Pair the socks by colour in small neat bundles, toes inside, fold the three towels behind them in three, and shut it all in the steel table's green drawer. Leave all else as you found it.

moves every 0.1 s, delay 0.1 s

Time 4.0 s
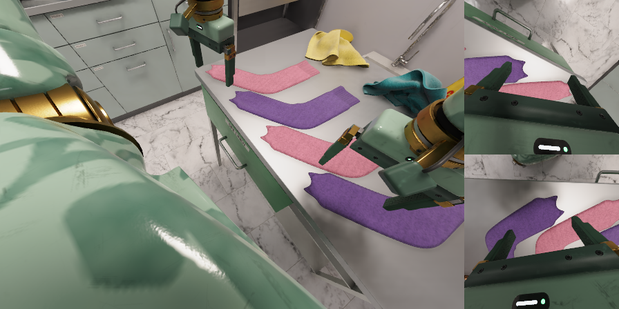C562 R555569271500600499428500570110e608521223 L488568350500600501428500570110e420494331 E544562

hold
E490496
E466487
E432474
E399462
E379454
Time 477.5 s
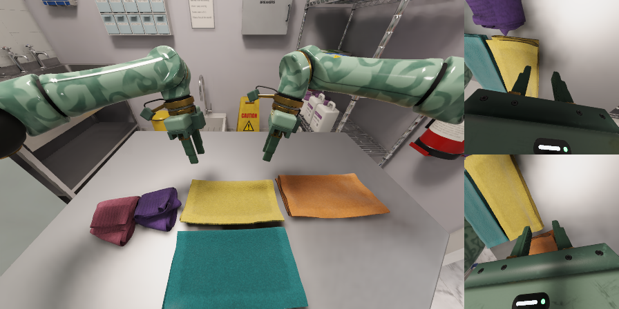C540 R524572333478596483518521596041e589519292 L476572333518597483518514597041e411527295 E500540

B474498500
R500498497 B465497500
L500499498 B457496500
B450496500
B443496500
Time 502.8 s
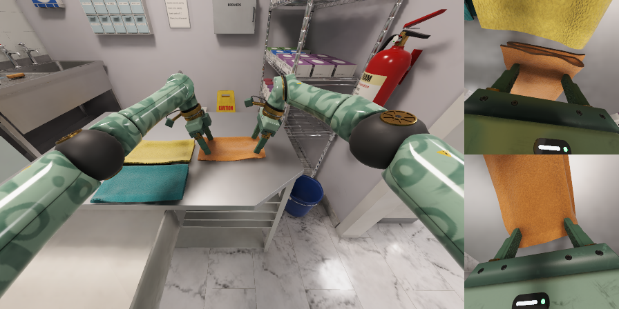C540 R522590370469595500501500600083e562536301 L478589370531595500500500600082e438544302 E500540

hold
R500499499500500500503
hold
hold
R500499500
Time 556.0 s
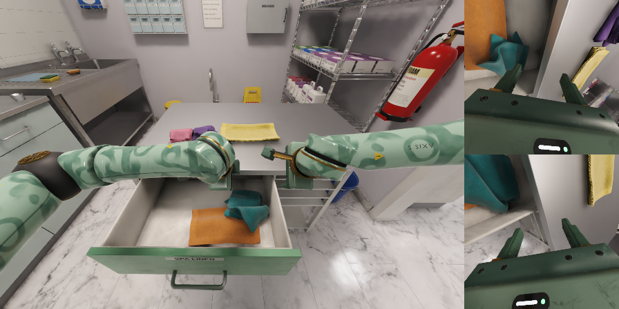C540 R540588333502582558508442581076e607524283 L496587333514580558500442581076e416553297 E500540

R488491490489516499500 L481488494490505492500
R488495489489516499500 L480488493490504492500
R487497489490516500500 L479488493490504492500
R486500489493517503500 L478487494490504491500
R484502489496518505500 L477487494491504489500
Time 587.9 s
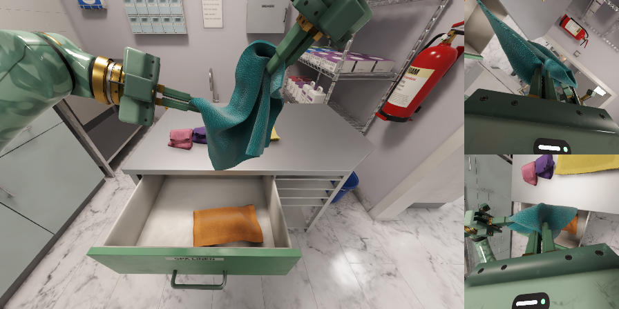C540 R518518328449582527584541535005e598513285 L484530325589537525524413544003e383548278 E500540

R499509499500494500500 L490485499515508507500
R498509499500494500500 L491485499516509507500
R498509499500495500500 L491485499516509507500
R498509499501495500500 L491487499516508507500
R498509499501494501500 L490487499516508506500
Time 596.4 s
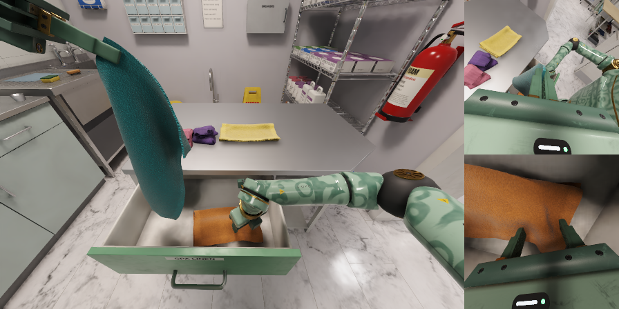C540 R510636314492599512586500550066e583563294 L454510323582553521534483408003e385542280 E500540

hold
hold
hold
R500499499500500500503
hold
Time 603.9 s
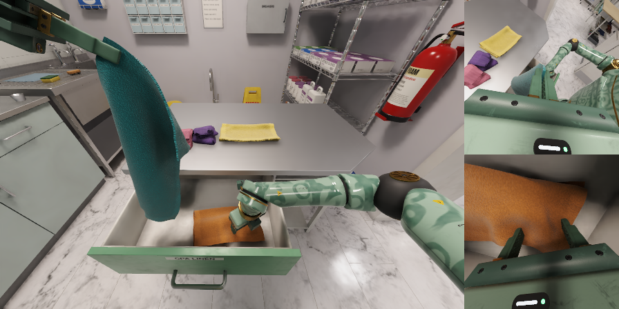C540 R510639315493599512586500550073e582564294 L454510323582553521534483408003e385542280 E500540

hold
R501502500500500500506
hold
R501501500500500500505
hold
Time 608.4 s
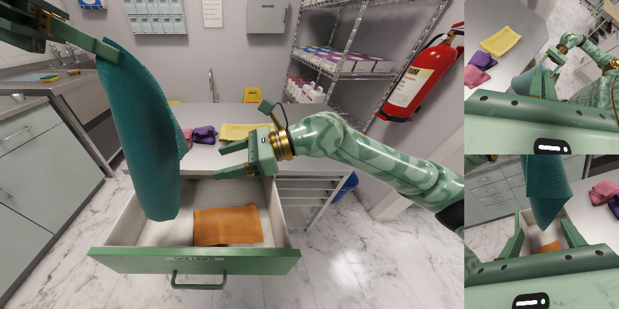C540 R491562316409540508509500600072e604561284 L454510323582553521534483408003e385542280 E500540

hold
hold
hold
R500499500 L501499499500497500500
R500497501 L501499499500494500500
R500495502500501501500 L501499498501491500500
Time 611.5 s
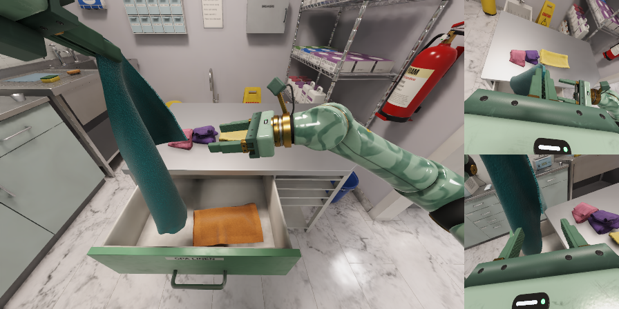C540 R490550324406526523523500597072e603562285 L455509319522552582597482485003e382519273 E500540

hold
hold
hold
hold
hold
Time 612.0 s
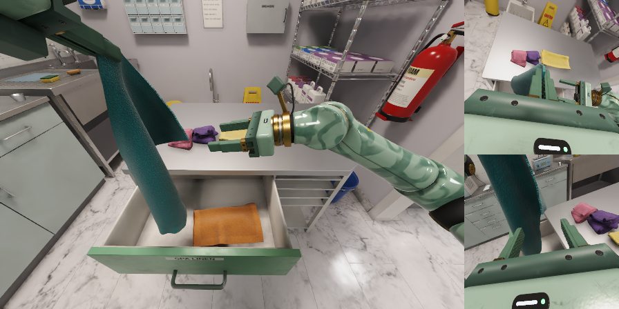C540 R490550325406527523524500597072e603562285 L455509319521552583598482487003e382518273 E500540

hold
hold
hold
hold
hold
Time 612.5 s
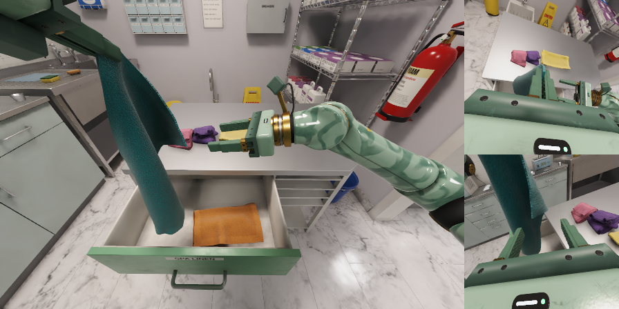C540 R490550325406527523524500597072e603562285 L455509319521552583598482487003e382518273 E500540

hold
hold
hold
hold
hold
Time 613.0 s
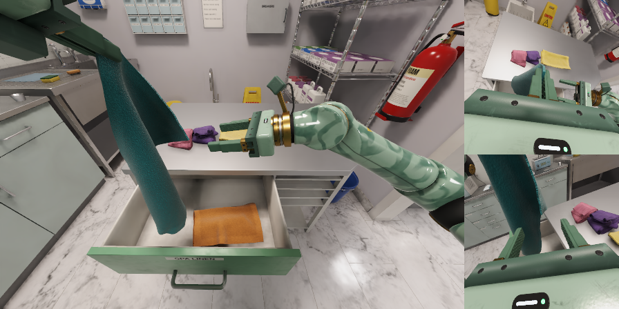C540 R490550325406527523524500597072e603562285 L455509319521552583598482487003e382518273 E500540

hold
hold
hold
R494498502500500500496
R487496505501501500492
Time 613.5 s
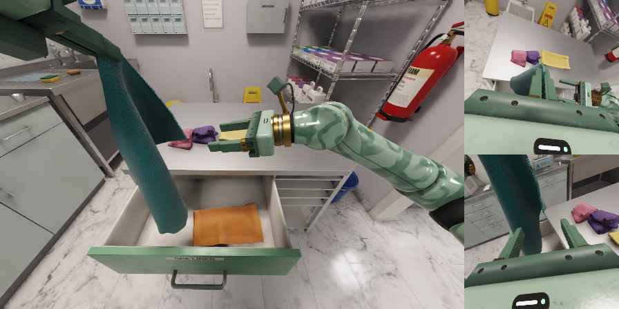C540 R490550325406527523524500597072e603562285 L455509319521552583598482487003e382518273 E500540

R479496509501502501500
R475496510500502501497
R473497511500502500500
R473498510501502500495
R473501509
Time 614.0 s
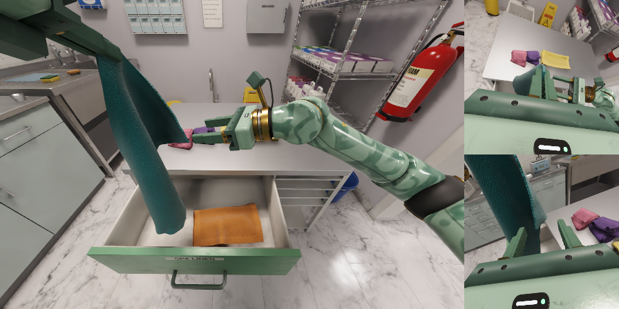C540 R479549329407526525526500596061e593561291 L455509319521552583598482487003e382518273 E500540

R474503508500501500497
R475505507
R478506505
R482506504
R487505503
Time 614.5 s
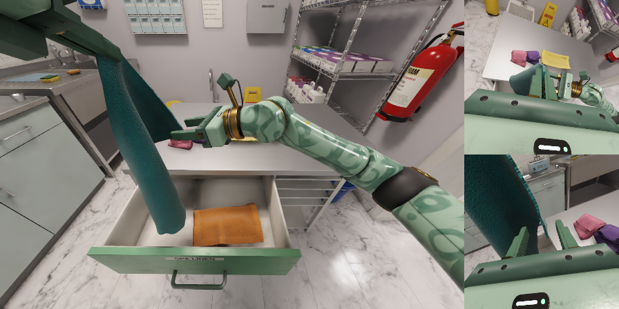C540 R466551334407526527528500596053e581561296 L455509319521552583598482487003e383518273 E500540

R493503501
R498500499500500500497
hold
hold
R500500500
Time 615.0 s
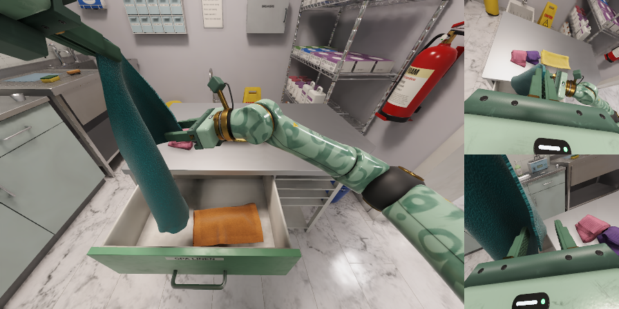C540 R462552334407526527528500596050e578562296 L455509319521552583598482487003e382518273 E500540

hold
hold
hold
hold
hold
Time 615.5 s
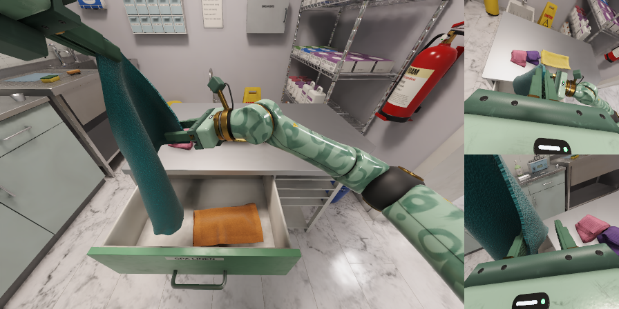C540 R462552335407526527528500596050e578562296 L455509319521552583598482487003e382518273 E500540

hold
hold
hold
hold
hold
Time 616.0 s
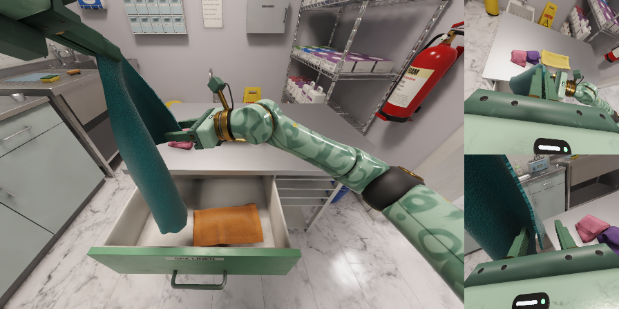C540 R462552335407526527528500596050e578562296 L455509319521552583598482487003e382518273 E500540

hold
hold
hold
hold
hold
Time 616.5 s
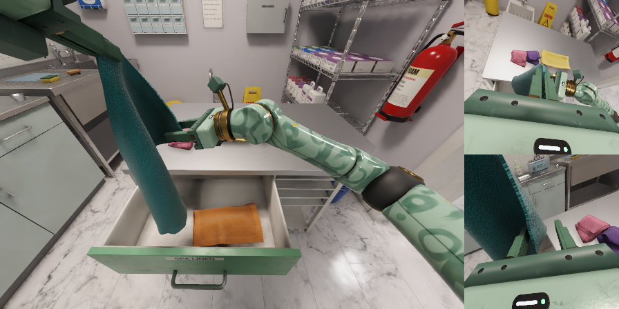C540 R462552335407526527528500596050e578562296 L455509319521552583598482487003e382518273 E500540

hold
hold
hold
hold
hold
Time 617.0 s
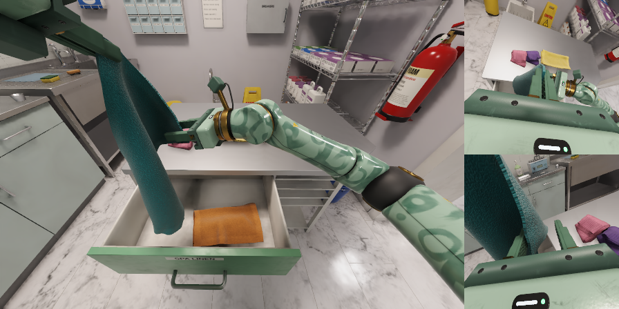C540 R462552335407526527528500596050e578562296 L455509319521552583598482487003e382518273 E500540

hold
hold
hold
hold
hold
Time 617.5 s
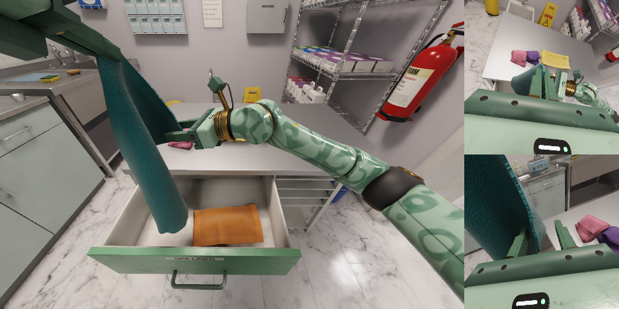C540 R462552335407526527528500596050e578562296 L455509319521552583598482487003e382518273 E500540

hold
hold
hold
hold
hold
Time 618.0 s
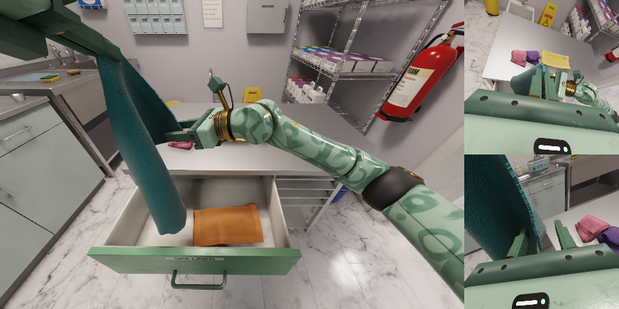C540 R462552335407526527528500596050e578562296 L455509319521552583598482487003e382518273 E500540

hold
hold
hold
hold
hold
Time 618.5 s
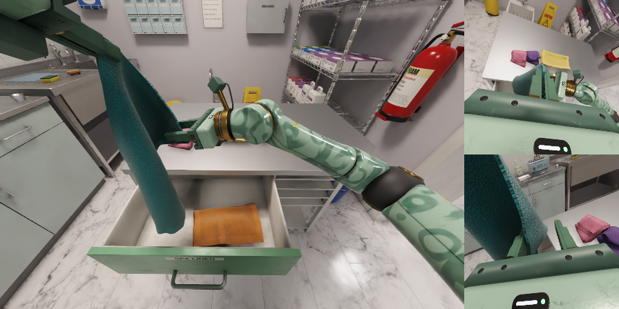C540 R462552335407526527528500596050e578562296 L455509319521552583598482487003e382518273 E500540

hold
hold
hold
hold
hold
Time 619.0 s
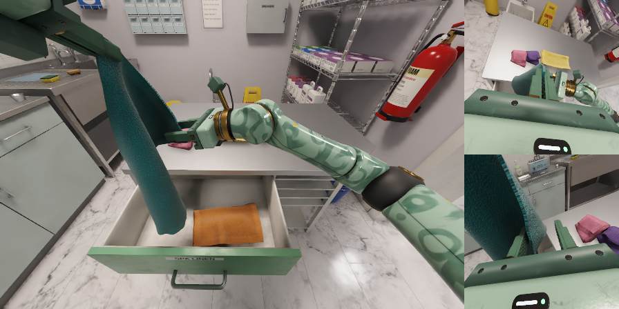C540 R462552335407526527528500596050e578562296 L455509319521552583598482487003e382518273 E500540

hold
hold
hold
hold
R500499499500500500492
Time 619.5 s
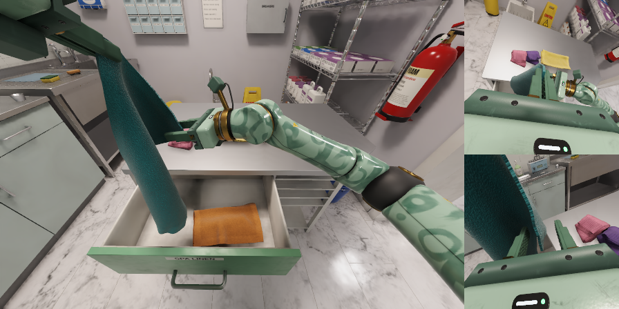C540 R462552335407526527528500596050e578562296 L455509319521552583598482487003e382518273 E500540

hold
hold
hold
hold
hold
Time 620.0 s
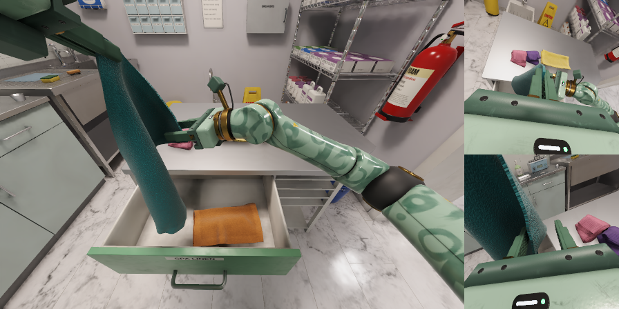C540 R462552334407526527528500596050e578562296 L455509319521552583598482487003e382518273 E500540

R501499499500500500492
hold
R500500500500500500492
hold
R500500499500500500492
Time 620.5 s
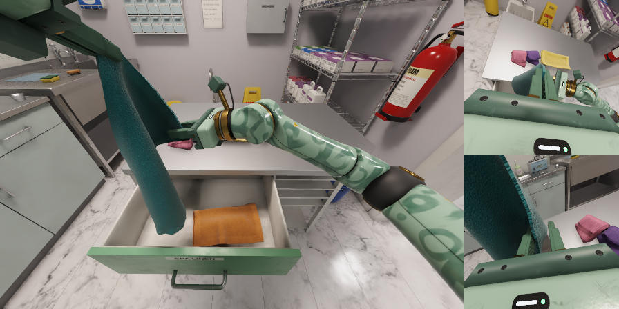C540 R463552335407526527528500596026e578562296 L455509319521552583598482487003e382518273 E500540

hold
R500499499500500500492
hold
R500499500501500500497
hold
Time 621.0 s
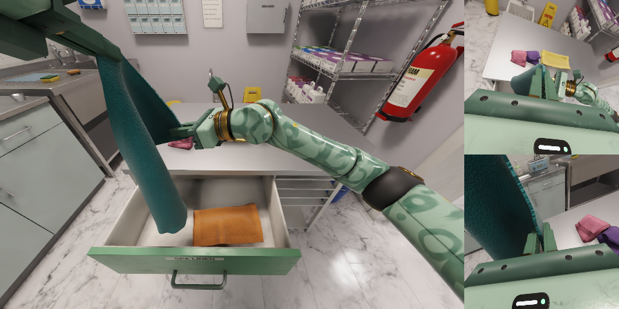C540 R462552334407526527528500596009e578562296 L455509319521552583598482487003e382518273 E500540

R501499499500500500497
hold
hold
hold
hold
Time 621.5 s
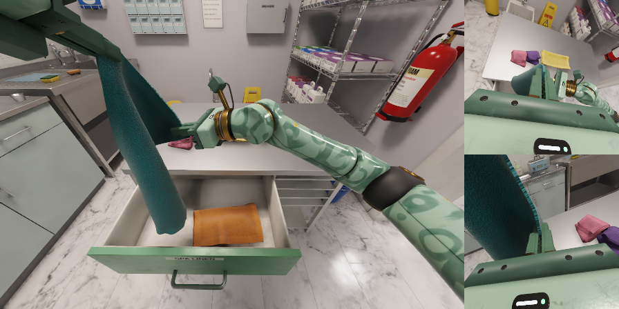C540 R463552334407526527528500596003e578562296 L455509319521552583598482487003e382518273 E500540

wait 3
R505494499499502498500 L500502499
R511488497498505496500 L500505499
R517481496497507493500 L500508500
R521477495496508491500e513464503 L501509500
R522475494496509490500 L501510500499500501500
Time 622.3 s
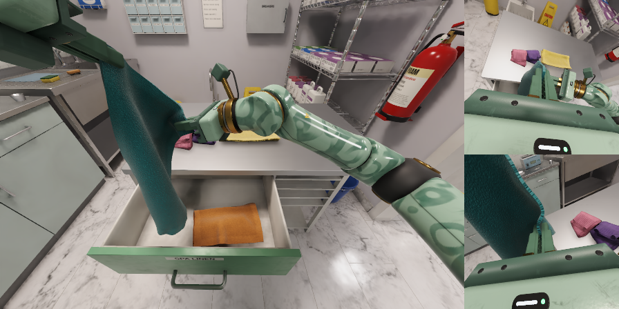C540 R468547334411533532535501594003e580557297 L455511319521552583598482487003e382520273 E500540

R522475494496509489500 L502510500
R521475493495509490500 L502510501
R521475493495509490500 L502510501
R521475493496509491500 L503509501500502500500
R521474493497509491500 L504509501500504500500
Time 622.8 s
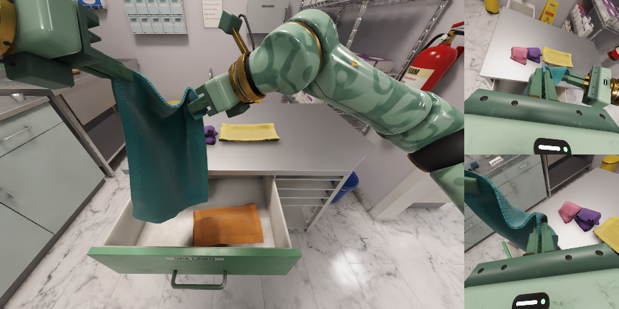C540 R479534330425551542549501587003e586537297 L456517320521553582598483487003e382522273 E500540

R521474492498509491500 L504509501500506500500
R520474492498509491500 L505509501500507500500
R520474492497508492500 L506509501500507500500
R520474491497508492500 L507509502500507499500
R520474491498509492500 L508509502501507499500
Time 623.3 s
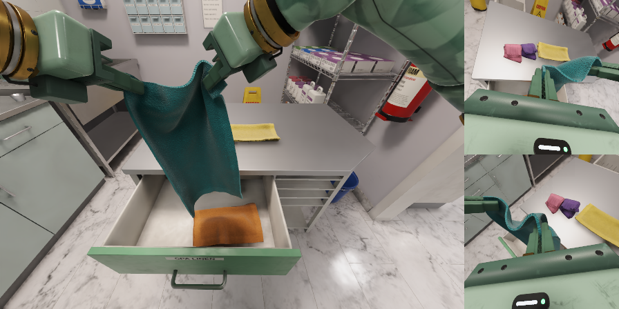C540 R490521327441564550562496578003e587518292 L459522321530553579595483476003e380529274 E500540

R519474491498509492500 L508509501501507500500
R518475491498508492500 L507508501500507500500
R516477491498508493500 L507507502500507500500
R513481493498506495500 L506505502500505500500
R510486495499505496500 L505504500500504500500
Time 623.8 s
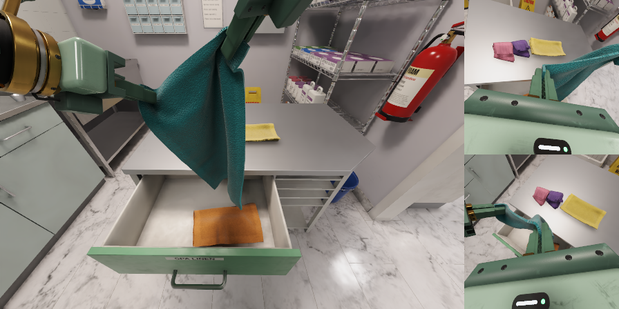C540 R499508322458573554572490569003e587502285 L462526322539553575592483464003e380536275 E500540

R506492497
L500501500
hold
hold
hold
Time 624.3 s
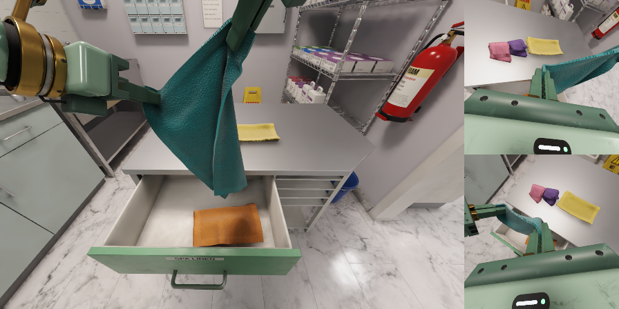C540 R501506321462574555573488567004e586498283 L464527323542552574591482461003e380537275 E500540

L500499499500500500500
hold
hold
hold
L499501500500500501522
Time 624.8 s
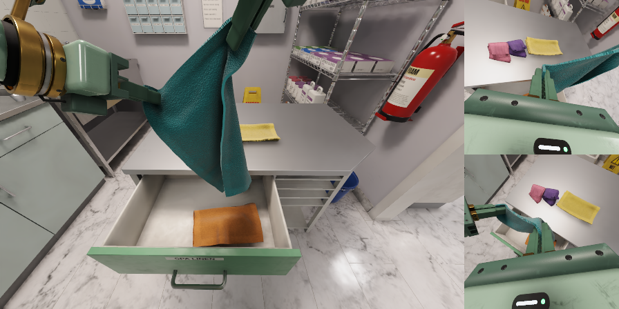C540 R501506321462574555573488567003e586498283 L464526323542552574590482461003e380537275 E500540

hold
hold
R501499500500500500500
L499498498500500500520
L496495493500499500500
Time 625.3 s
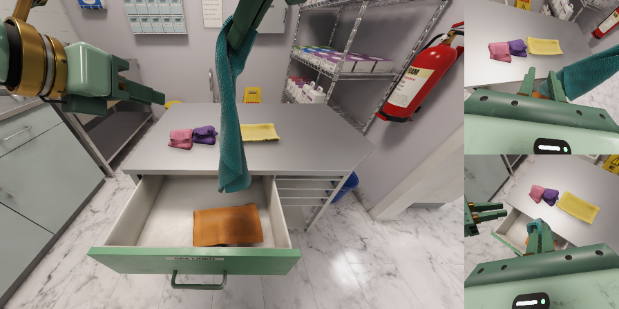C540 R501506321461574555573489567003e586498283 L464527323542552574590482461039e380537275 E500540

L493493488500499501500
L494494489
hold
hold
hold
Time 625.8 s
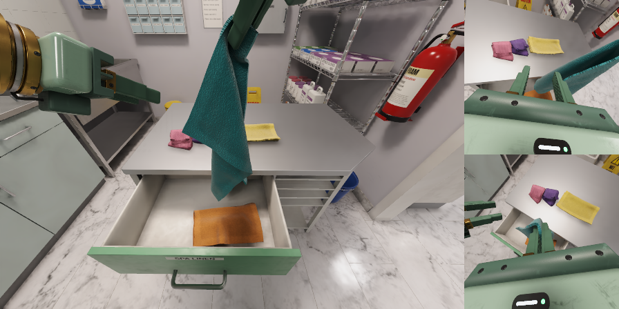C540 R501506322461574555573489567003e586498283 L462525319541553574591483462045e379535273 E500540

hold
hold
R500499499 L497500498498499496503
L493501496496499491505
L488502494494498487500
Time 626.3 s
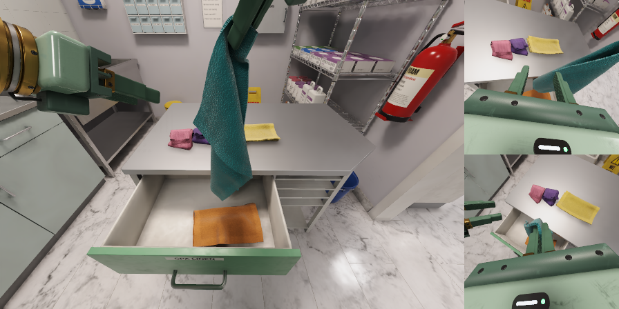C540 R501506321461574555573489567003e586498283 L461525319542553574591479463050e378535272 E500540

L487502492493498485503
L488502492492498484500
L489502494492498484500
L491503496491497484500
L493503497491497485504
